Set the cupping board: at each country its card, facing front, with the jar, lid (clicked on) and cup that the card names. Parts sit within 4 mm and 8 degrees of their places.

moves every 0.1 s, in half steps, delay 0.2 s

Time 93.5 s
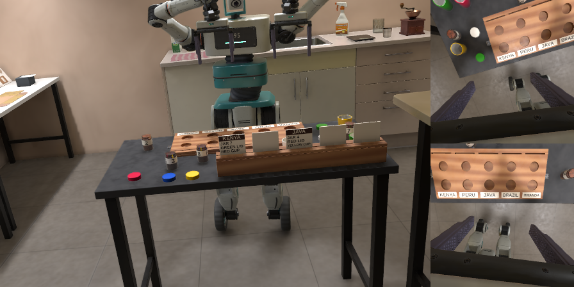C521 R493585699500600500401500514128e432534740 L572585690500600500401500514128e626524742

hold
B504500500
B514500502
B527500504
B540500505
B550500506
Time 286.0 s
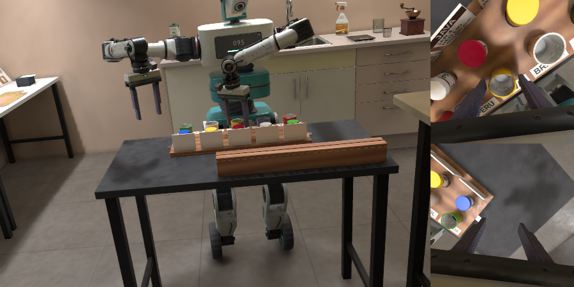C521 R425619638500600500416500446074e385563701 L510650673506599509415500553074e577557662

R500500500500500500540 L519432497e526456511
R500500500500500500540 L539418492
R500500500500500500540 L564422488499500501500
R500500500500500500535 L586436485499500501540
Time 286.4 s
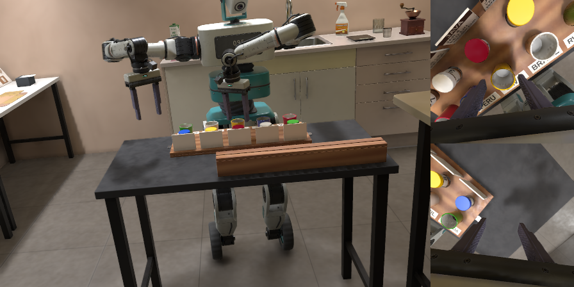C521 R425620638500600500416500446093e385563701 L515636672505600508415500553074e583549665

L597448483499500501540
L602456482497500500540e601482541
L603462483499500499540e601486550
L606466483499500499526e597496555
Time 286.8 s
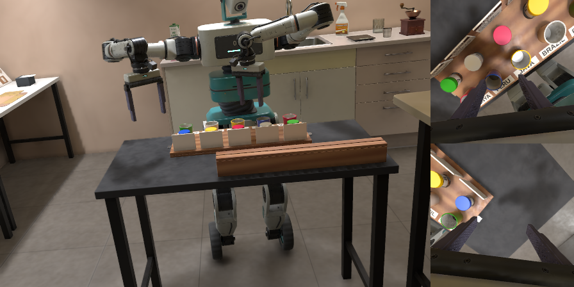C521 R425620638500600500416500446128e385563701 L532625669503600507415499553091e606544672

L607472482497500500500e597506561
L609476481e593516565
L610484482499500499500e583520568
R500500500 L610488479497500500500e577524574
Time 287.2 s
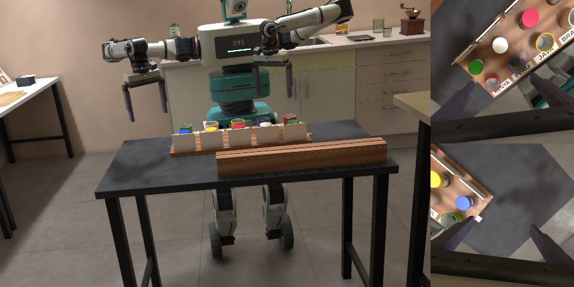C521 R425619638500600500416500446128e385563701 L558617665502600505415499553128e627545686

L610490479e569526575
L612492481497500500500e557530573
L612496481e548532569
L612500481499498499500e540530566
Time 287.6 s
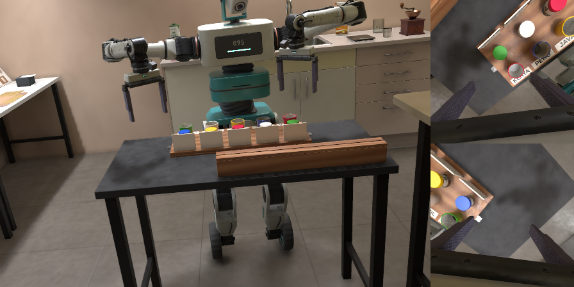C521 R425619638500600500416500446128e385563701 L579615662501600503416499554128e643551703

L610502479497498500500
L610504479497500500500
L610510479
L604516482499500499500
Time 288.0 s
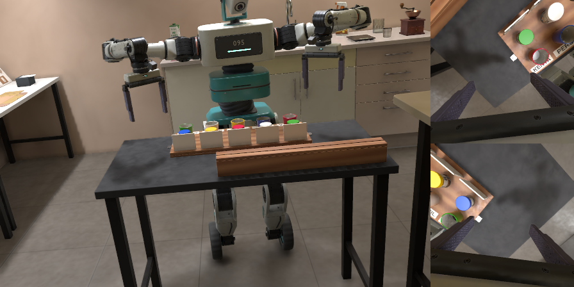C521 R425619638500600500416500446128e385563701 L603615658499600501415499553128e650559717

L579522486
L547522490
L522514494
hold
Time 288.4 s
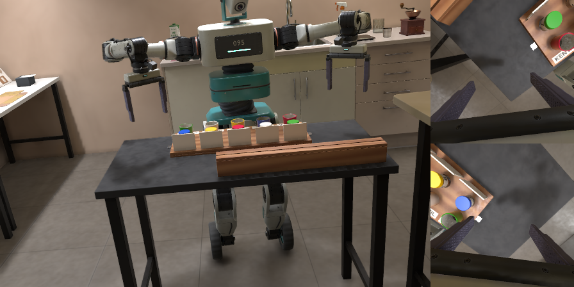C521 R425619638500600500416500446128e385563701 L622618655499600501415499553128e652563723

hold
hold
hold
hold
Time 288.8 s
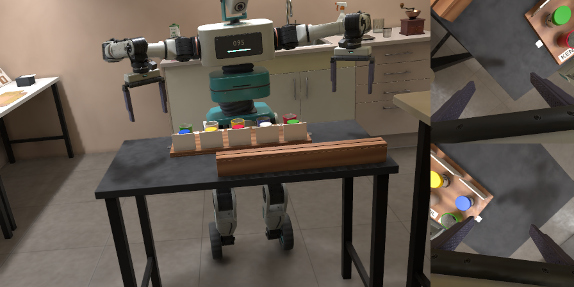C521 R425619638500600500416500446128e385563701 L624620655500600500415500553128e653563723

hold
hold
hold
hold
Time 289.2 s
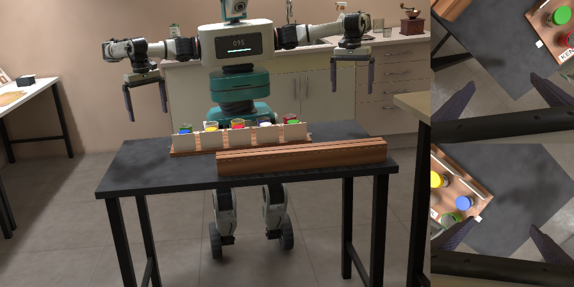C521 R425619638500600500416500446128e385563701 L624620655500600500415500553128e652563723

hold
hold
hold
hold
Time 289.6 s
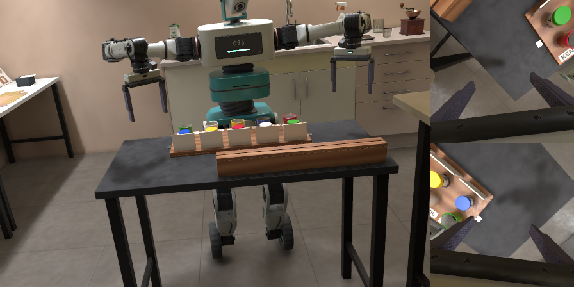C521 R425619638500600500416500446128e385563701 L624619655500600500415500553128e652563723

done
